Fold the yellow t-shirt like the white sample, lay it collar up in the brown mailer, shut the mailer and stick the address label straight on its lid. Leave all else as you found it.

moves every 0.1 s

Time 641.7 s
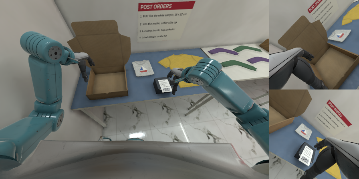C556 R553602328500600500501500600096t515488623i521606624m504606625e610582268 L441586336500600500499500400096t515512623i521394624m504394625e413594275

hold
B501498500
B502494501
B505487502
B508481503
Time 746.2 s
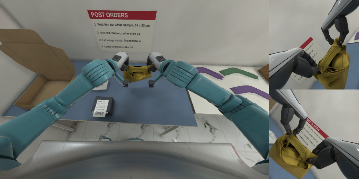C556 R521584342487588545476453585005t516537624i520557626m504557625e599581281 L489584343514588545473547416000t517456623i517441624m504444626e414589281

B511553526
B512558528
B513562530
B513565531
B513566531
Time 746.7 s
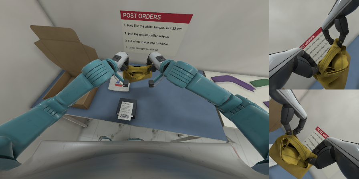C556 R521584342487588545476453585005t517537624i520557626m504557625e599581281 L489584343514588545473547416000t517456623i517441624m504444626e414589281

B513566531
B513565531
B513562530
L500500500 B512557528
B511552526
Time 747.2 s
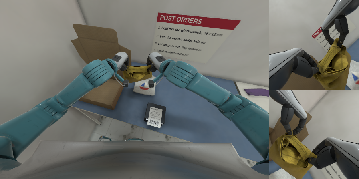C556 R521584342487589545475453585005t517537624i520557626m504556625e599581280 L489584343515588545473547416000t517456623i517441624m504444626e415589281

B510546523
B508539519
B507532515
B505523511
B503513506
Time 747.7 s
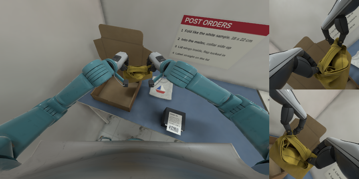C556 R521584342487588545475453585005t518537624i520558626m504556625e599581281 L489584343515588545473547416000t517456623i517441624m504444626e415589281

hold
hold
hold
hold
hold
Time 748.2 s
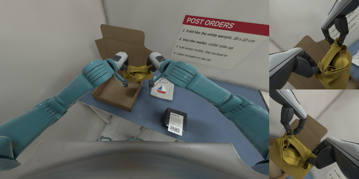C556 R521584342487588545476453585005t518537624i520558626m504556625e599581281 L489584343514588545473547416000t517456623i517441624m504444626e414589281

hold
hold
hold
hold
hold
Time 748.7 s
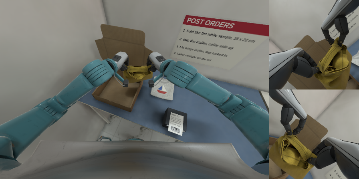C556 R521584342487588545476453585005t518537624i520558626m504556625e599581281 L489584343514588545473547416000t517456623i517441624m504444626e415589281

hold
hold
hold
hold
hold
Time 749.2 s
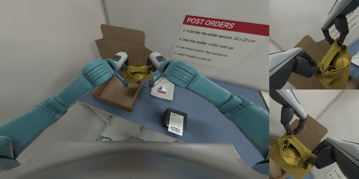C556 R521584342487588545476453585005t518537624i520558626m504556625e599581281 L489584343514588545473547416000t517456623i517441624m504444626e414589281

hold
hold
hold
hold
hold
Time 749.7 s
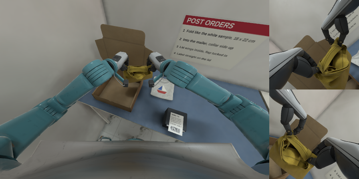C556 R521584342487588545476453585005t518537624i520558626m504556625e599581281 L489584343514588545473547416000t517457623i517441624m504444626e414589281

hold
R488500506500501500500 L489500510500502500500
R477500512500503500500 L478500519500503500500
R471500516500504500500 L471500523500503500500
R472500515501504500500 L473501523500504500500
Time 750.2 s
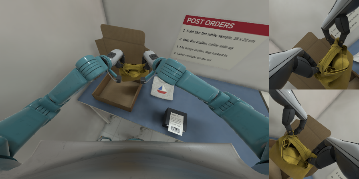C556 R514584346489589545478454586005t518537624i520558626m504556625e590583285 L482584349516588544470547417000t517457623i517441624m504444626e408587280

R475501513501504500500 L476501521500504500500
R476501513500504500500 L477501520500504499500
R477501513500504500500 L477501520500504499500
R478501512500503500500e476496510 L478501519500503500500
R480501511501503500500e478495508 L481501517500503500500
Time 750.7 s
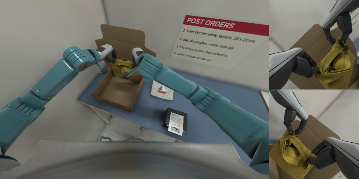C556 R501585353492589546484454587005t517537624i520558626m504556625e574582291 L470585360519589542464547419000t517457623i517441624m504444626e398581278

R482502510501504500500e478497506 L484502516501504500500
R484502508500504500500 L485502515501504500500
R485502508500504500500 L486502514500503500500
R488502507501504501500 L490502512500503500500
R491503505501503500500 L493504510500504500500
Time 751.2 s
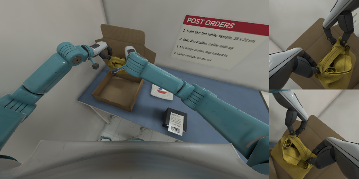C556 R493586358495588547491453588005t517537624i520558626m504556625e563581294 L462586367522588541459547422000t517457623i517441624m504444626e394576278

R494503503500503500500 L495503509500504500500
R495503503500503500500 L497503508500503500500
R497506502 L499505506500502500500
R499508502500501500500 L501508505
R501512502 L502512504
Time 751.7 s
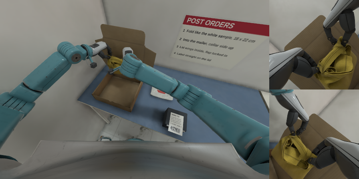C556 R491589360497588547494453588005t517537624i520558626m504556625e560582293 L461589371524588540455547424000t517457623i517441624m504444626e394575279

R501515503 L502516504
R501519504 L502519504
R502522504 L502522504
R502524504e505506495 L502524504
R503526505e504505495 L501526503
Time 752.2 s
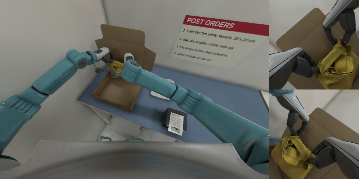C556 R491599361497588547494453588005t517537624i520558626m504556625e561585291 L462599373524588540455547424000t517457623i517441624m504444626e397579279

R503527505e503506494 L501528503
R503526504e502507494 L501526503
R502517503 L501516502
hold
L500500500
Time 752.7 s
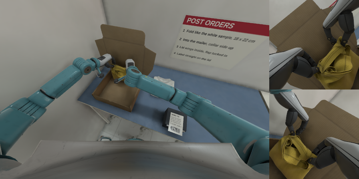C556 R492609363497588547494453588005t517537624i520558626m504556625e562587289 L463609375524588540455547424000t517457623i517441624m504444626e399582278

hold
hold
hold
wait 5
R500506502 L501506502
R501513504499500500500 L502513504499500501500
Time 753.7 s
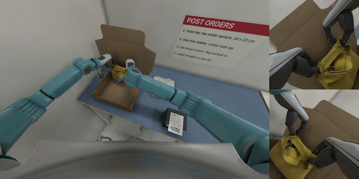C556 R492610364497588547494453588005t517537624i520558626m504556625e562588289 L463610375524588540455547424000t517457623i517441624m504444626e399582278

R502516504 L502516504
R501514503499500501500 L501514504499500501500
R501513501499501500500 L500513502498500501500
R500511500498501500500 L500511500
R499510498497500500500 L499510497498500501500
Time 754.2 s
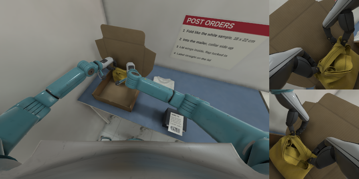C556 R493617365498590544495456590005t517537624i520557626m504556625e561589287 L463617376522590538454544423000t517457623i517441624m504444626e402583279

R498508495496500500500 L498509494497500502500
R496507490495500500500 L496507490496500502500
R494506485495500500500 L495506486495500502500
R492506482496500500500 L493506482495500503500
R492506481495500499500e497503498 L493507480496500503500
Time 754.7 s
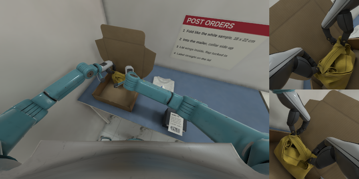C556 R490621359497593537495463593005t517537624i520557626m504556625e559591285 L461621370519593531453536420000t517457623i517441624m504444626e399584276

R493507481495500499500e497502498 L493507481496500502500
R493507482495500500500 L493508482496500502500
R493509483495500500500 L494508483495500503500
R493511483494500500500 L494511483495500503500
R493512484494500499500 L494512484495500503500
